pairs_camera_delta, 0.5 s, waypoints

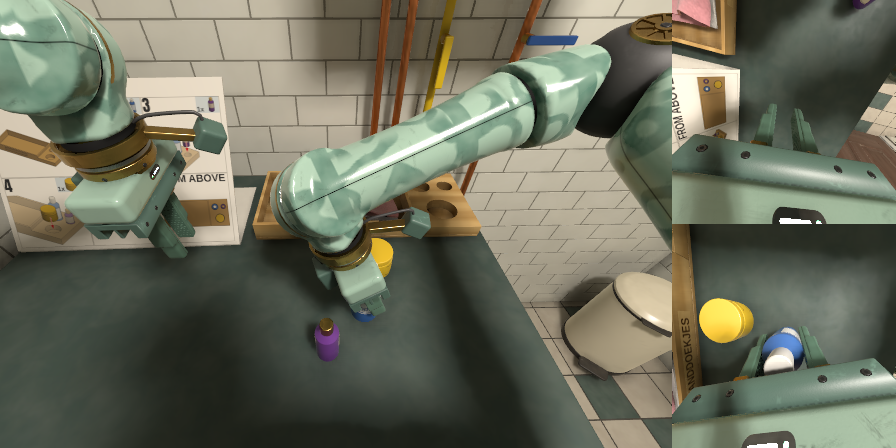R 51 102 410, 32 62 72, 28 66 -69, 41. L -197 19 347, 1 64 76, 3 76 -64, 22. Base. Camera 405, 0 -73 -69

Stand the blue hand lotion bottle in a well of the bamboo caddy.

R: position x=+6 y=-49 z=-30 rotation rx=-0.1 ry=-0.7 rz=-0.7 grip=-4 | L: position x=+0 y=+0 z=+0 | base forward=+0 left=+0 turn_left=+0.0
